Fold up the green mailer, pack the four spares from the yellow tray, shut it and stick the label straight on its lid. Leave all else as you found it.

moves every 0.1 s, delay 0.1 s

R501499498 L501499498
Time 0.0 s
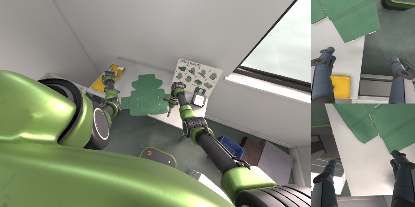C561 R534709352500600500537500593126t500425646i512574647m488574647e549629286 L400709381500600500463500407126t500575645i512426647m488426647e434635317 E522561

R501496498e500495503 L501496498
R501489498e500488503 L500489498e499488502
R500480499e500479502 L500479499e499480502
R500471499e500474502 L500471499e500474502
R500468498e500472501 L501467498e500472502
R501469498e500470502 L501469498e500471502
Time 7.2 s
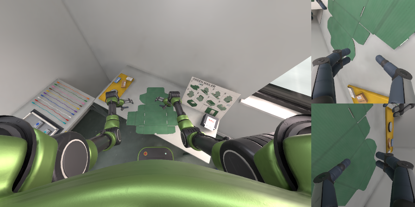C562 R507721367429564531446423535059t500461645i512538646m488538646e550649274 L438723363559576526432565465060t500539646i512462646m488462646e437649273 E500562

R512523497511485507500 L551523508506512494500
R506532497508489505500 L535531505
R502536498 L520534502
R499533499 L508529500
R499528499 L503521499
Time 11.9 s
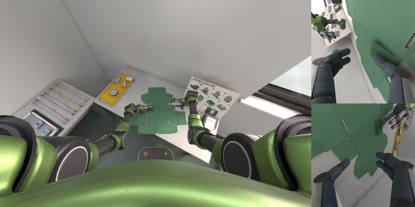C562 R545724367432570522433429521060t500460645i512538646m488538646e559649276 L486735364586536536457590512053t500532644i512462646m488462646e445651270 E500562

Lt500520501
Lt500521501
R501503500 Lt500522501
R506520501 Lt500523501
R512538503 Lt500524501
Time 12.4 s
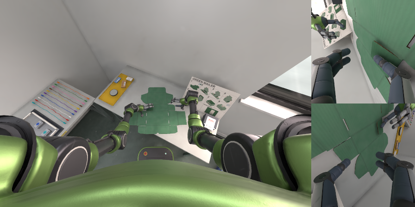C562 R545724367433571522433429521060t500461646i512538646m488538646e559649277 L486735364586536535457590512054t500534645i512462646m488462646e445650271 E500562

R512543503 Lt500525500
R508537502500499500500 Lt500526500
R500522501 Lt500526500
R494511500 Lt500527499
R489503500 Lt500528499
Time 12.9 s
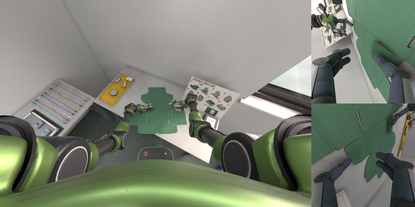C562 R548737368432570521433429521058t500462645i512538646m488538646e561645285 L486734364586537535457590512055t500535645i512462646m488462646e445651271 E500562

R487499499 Lt500529499
R489491499t500497500 Lt500529499
R490481498500500501500t500497500 Lt500530498
R487472498500500503500 Lt500531498
R481465498501500505500t500503500 Lt500532498
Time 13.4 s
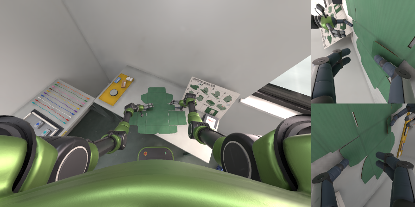C562 R545734368433571521432430520064t500456645i512538646m488538646e560646283 L486734364586537535457590511056t500535645i512462646m488462646e444651271 E500562

R470466498502500508500t500506500
R460470497502500510500t500509501 Lt500533497
R450481497503500512500t500512501
R443494497502500513500t500514501
R440513497503500515500t500511501
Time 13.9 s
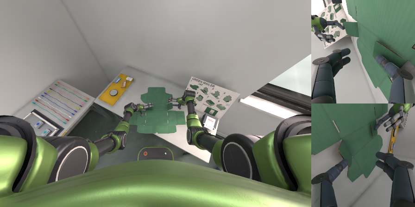C562 R535721369428566523437425518057t500463644i512538646m488538646e557649277 L485733366586537536456589513061t500540645i512462646m488462646e444651272 E500562

R447527500503500515500t500497502 Lt500528498
R460535500503500513500t500489503 Lt500528498
R472537499503500511500t500487502 L503508495497500499500
R484527499t500490501 L505498498491499501500
R493513498t500491501 L507486500484498503500
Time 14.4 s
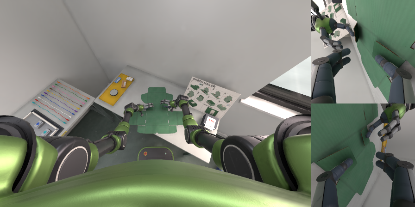C562 R518731367418552525450414515055t500465646i512538646m488538646e555648278 L486733365586537536457589512059t500538646i512462646m488462646e445651270 E500562

R504487500500501499500 L507476503478496505500
R513464499499500496500t500495500 L504468503476495507500t500523497
R520450494499499494500 L493458498480497509500t500514497
R521448485498497493500 L482452491486500510500t500501499
R514463468499493495500t500502499 L474464471492506510500t500488501
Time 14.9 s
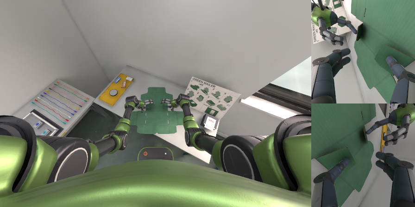C562 R520723366420554525448416516063t500457646i512538646m488538646e555649273 L487723364580553528449585487086t500565644i512462646m488462646e446650269 E500562

R504482452499488498500t500504499 L471482453496511508500t500478502
R496497439500485500500 L470499438498515507500t500478501
R492505434500483501500 L470507432499517506500t500485501
R491507432500483501500 L470509430499517506500t500492500
R491508431500483502500 L470510430500518506500
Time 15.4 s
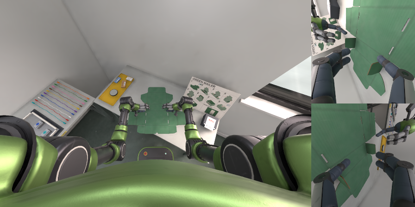C562 R522718347418557511444418507060t500460645i512538646m488538646e555653259 L476718346577563513438578491062t500541645i512462646m488462646e445653257 E500562

R492508431500483502500 L471510430500518506500
R492509431500483502500 L470511430499518506500
R491511433500483501500 L471511429499517506500
R491517436500484501500 L472510433499516506500
R491529452500487501500 L480507450499512504500
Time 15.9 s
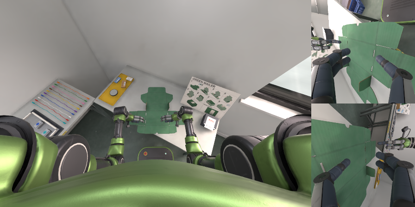C562 R518721320417555493445417495060t500460645i512538646m488538646e555654241 L464722318572569495431573506060t500539645i512462646m488462646e445654238 E500562

R491541469 L488504471
R494544485
R497539494
R499526498
hold
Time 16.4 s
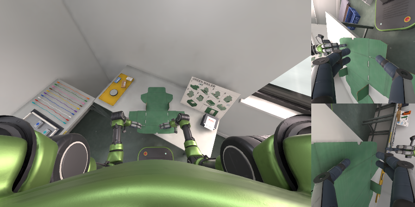C562 R516735310417554485447416490059t500462645i512538646m488538646e555654238 L460724309570571488430571511060t500539645i512462646m488462646e447653230 E500562

hold
R499504498t500492501
Rt500490501
Rt500488502
Rt500487502 L499503500
Rt500485502 L497521502501501500500
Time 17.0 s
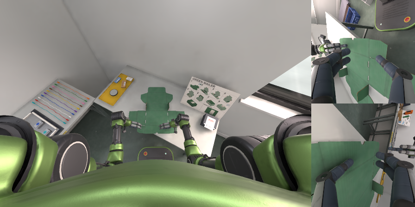C562 R516737311418555485446416490052t500469644i512538646m488538646e555654240 L460724309570571488430571511060t500539645i512462646m488462646e447653230 E500562

Rt500483502 L495541504
Rt500482502 L495550504
Rt500481501 L498546503
Rt500480501 L508532501
Rt500479501 L516516500
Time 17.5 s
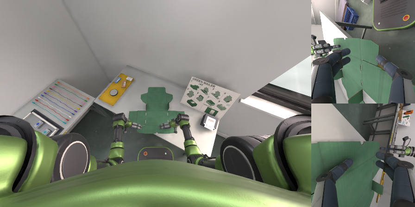C562 R516737311418555485446416490053t500467645i512538646m488538646e555654240 L459737310570570488431571512060t500539645i512462646m488462646e446654235 E500562

Rt500477501 L518498499
Rt500476500 L514482500
Rt500475500 L512470500500500499500
Rt500474500 L512463500499500497500
R499505498t500473500 L520461500499500494500
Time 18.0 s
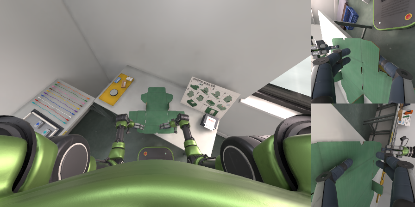C562 R516736311418555485446416490054t500466645i512538646m488538646e555654240 L464737310570571488430571513060t500540645i512462646m488462646e446654235 E500562

L529462500498500492500
Rt500472499 L539471500498501490500
Rt500471499 L547481501498500489500
Rt500470498 L549498501498500488500
R500503498t500469498 L547513501497500487500t500498500
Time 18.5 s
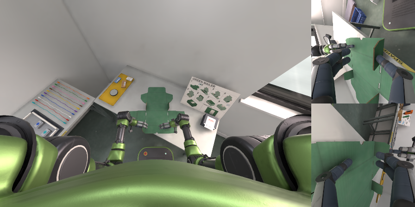C562 R516736311418555485446416489055t500465645i512538646m488538646e555654240 L475724310576564487437577511061t500540645i512462646m488462646e445654232 E500562

R502486499500500499500t500469498 L539528501497500488500
R507469499500501498500t500469498 L531535501498500490500
R525466499500501495500t500472497 L519533501499500493500
R543472499501501493500t500483497 L510526499
R557481498502500491500t500510501 L504516499
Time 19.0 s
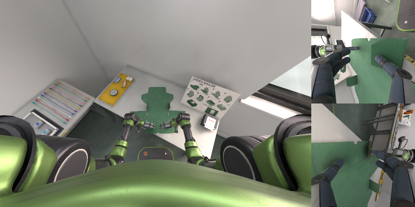C562 R518730310419557486444418490081t500439644i512538646m488538646e555654235 L490732310584551485449586509058t500538645i512462646m488462646e444654238 E500562

R563488497502500489500t500522502 Lt500503501
R566491497502500489500t500524502
R564493498501500489500 Lt500510502
R548495499501500492500 Lt500513502
Rt500503500 Lt500515502
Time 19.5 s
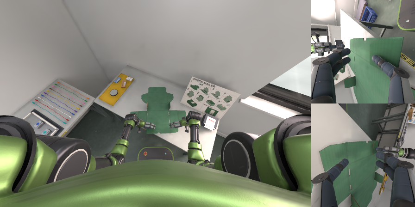C562 R541725310427567488434426488062t500458646i512538646m488538646e553654233 L491736311585550485451586509051t500530644i512462646m488462646e444654241 E500562

Lt500517502
Lt500519501
Lt500520501
Lt500522501
Lt500523501
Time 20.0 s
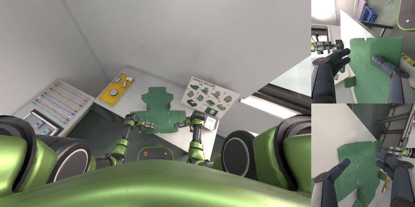C562 R548724310430570488431429487060t500460646i512538646m488538646e552654234 L491735311585550485450586509052t500531645i512462646m488462646e444654241 E500562

R504512502500499499500 Lt500524501
R509531505500498499500 Lt500526500
R511542507500497499500 Lt500527500
R509540506 Lt500528500
R503528503 Lt500529499
R496514501 Lt500530499
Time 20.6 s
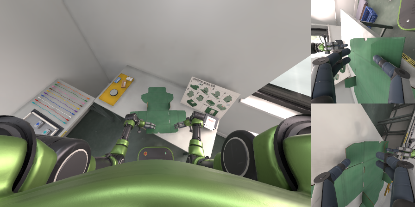C562 R551734312431571486431429486060t500460646i512538646m488538646e553654240 L491735311585550486450586509053t500533645i512462646m488462646e444654241 E500562

R490505499 Lt500531499
R487501499 Lt500532498
R488494499t500496500 Lt500533498
R491485499499500501500 Lt500534498
R489475500499500503500 Lt500535498
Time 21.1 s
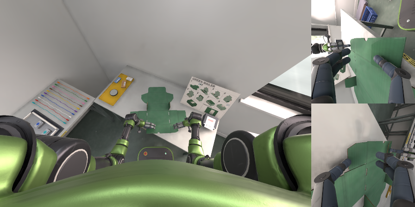C562 R549737313432572486430430485059t500461645i512538646m488538646e553654240 L491735312585550486451586509055t500534645i512462646m488462646e444654241 E500562

R485467500499500505500
R475465500499500507500t500504501 Lt500536497
R464467500498500509500t500507501
R454476500498500511500t500511501 Lt500536496
R446488499497499513500t500515500
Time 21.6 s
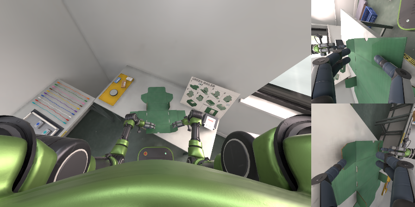C562 R543726313429569486432428487070t500450645i512538646m488538646e552654237 L490734312585551486450586510057t500536645i512462646m488462646e443654241 E500562

R442504497497499515500t500517500
R441522496496498517500t500510501 Lt500533497
R453533497496499515500t500494503
R467538498496500513500t500485504 Lt500533498
R479531500498500510500t500489502
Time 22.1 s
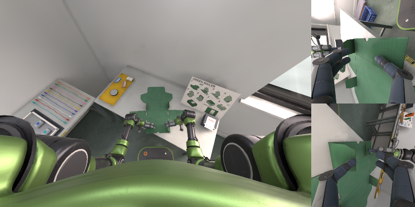C562 R525726312420558483443418488048t500472644i512538646m488538646e555654237 L491734312585551486450586510057t500537644i512462646m488462646e445654240 E500562

R489520500t500490501 Lt500533498
R499499500500500502500t500492501 L503496497499500500500
R509477501500500498500t500493500 L503475497499498501500
R518457501501500495500t500495500 L498455497500498504500t500531498
R524445500501500493500t500497500 L488442497501498506500
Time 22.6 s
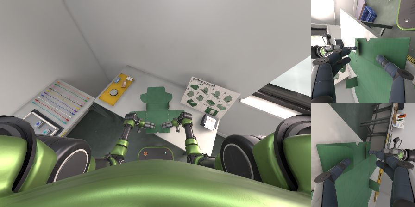C562 R520731312416551482450414489061t500460646i512538646m488538646e555654240 L491732311584552486449585509066t500545645i512462646m488462646e444654238 E500562

R521451498502500493500t500499500 L484447497501499506500t500506499
R513467498501500495500t500502499 L487464497t500487502
R506484498t500504499 Lt500475503
Lt500475502
hold
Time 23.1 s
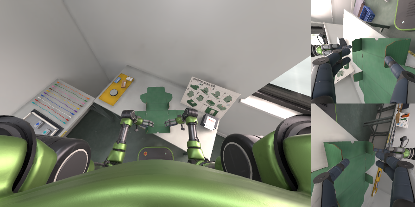C562 R527715312420558484443418488061t500459646i512538646m488538646e554654234 L487716310581557488443582509077t500556645i512462646m488462646e443653231 E500562

Lt500492500
hold
R505499502500501500500 L501500501501500502500t500506500i500493500m500493500
R519494515500505498500 L504502509501498509500t500515500i500484500m500484500
R535489528501509497500 L507503517502497517500t500522500i500477500m500477500
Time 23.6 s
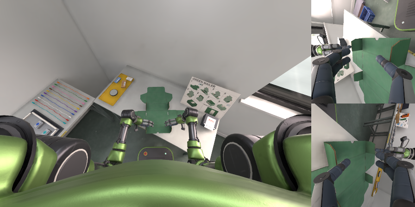C562 R527715312420558483443418489060t500461645i512538646m488538646e554654234 L487715310581558488443582508062t500541646i512461646m488461646e443653231 E500562

R547485539501512495500 L510505524502496522500t500519500i500480500m500480500
R553484543501513495500 L511506527502495525500i500488500m500488500
R555483545500513495500 L511506528502495526500
R550485540500512495500 L511506528502495526500
R535489528500509496500 L511505527502495526500
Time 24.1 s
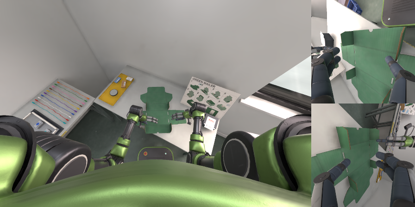C562 R543710326421562495438421496060t500461645i512538646m488538646e555654244 L490718319563577493423563506109t500564646i512437647m488437647e443654239 E500562

L512506527503495525500
R507497504 L511508526503495525500
L511512526502495525500
R500499499 L510520525501496526500
L509528524501496526500
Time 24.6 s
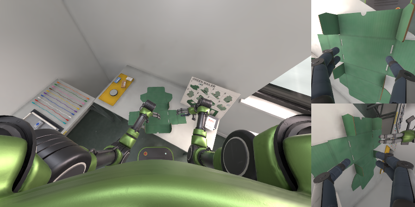C562 R552708333423564501436423501060t500461645i512538646m488538646e557654250 L493721330534594499406534502110t500564646i512437647m488437647e450654254 E500562

L507539521501496525500
L505545517501496522500
L502543511501498515500
L500537504
L498531500500500503500
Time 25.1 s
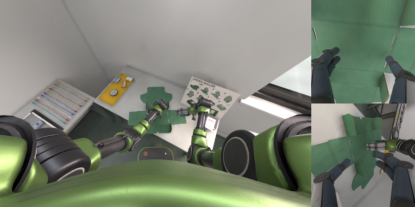C562 R552708333423564501436423501060t500461645i512538646m488538646e556654250 L495736338503600500400503497110t500564646i512437647m488437647e465647273 E500562

L498526498
L498518498
hold
hold
Lt500499500
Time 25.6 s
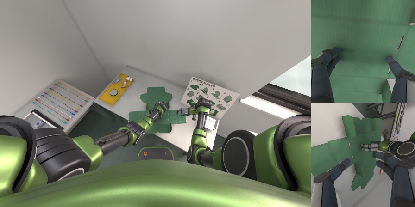C562 R552708334423564502436423501060t500461645i512538646m488538646e557654252 L496743340501600501400501497111t500565645i512437646m488437646e470644280 E500562

L497512497
Lt500498500
hold
hold
R499499501
Lt500497502
